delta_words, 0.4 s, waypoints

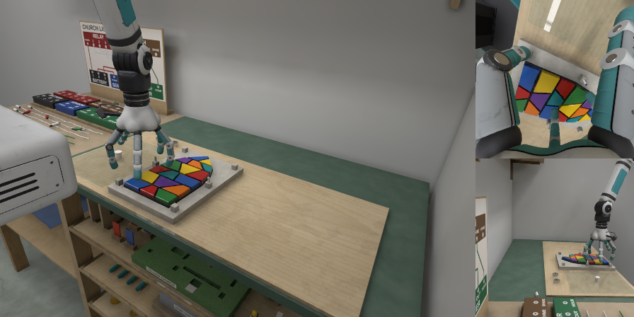R -232 355 696, 0 100 0, 87 0 48, 123, tips 0 -71 147, 111 -36 131, 40 56 147, -40 56 147, -113 -37 129. Base. Camera 438, 2 44 90, 100 -5 0

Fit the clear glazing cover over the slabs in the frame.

R left 29 away 34 cw 11 close 30t500511500i502499498m489486500r511485500l500501500 B500500500
